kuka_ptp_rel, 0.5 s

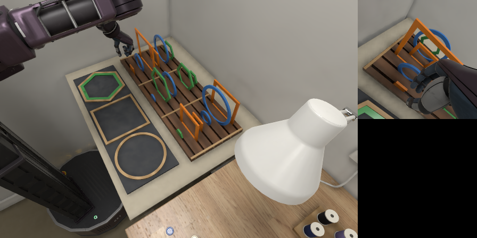R joints 96 19 -123 108 61 -66 114, 463 -19 992, -22 7 -97, 94 -24 -24, 15, tips 12 25 104, 20 53 105, 5 54 105, -9 34 55, -18 33 50. Torso joints 796. Base. Camera 78 -711 1567, 42 40 -82, 68 -73 -1

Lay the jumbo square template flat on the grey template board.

PTP_REL {A1 6.66, A2 -0.78, A3 0.30, A4 -9.19, A5 -0.26, A6 0.13, A7 -7.23}
GRIP(15.6)
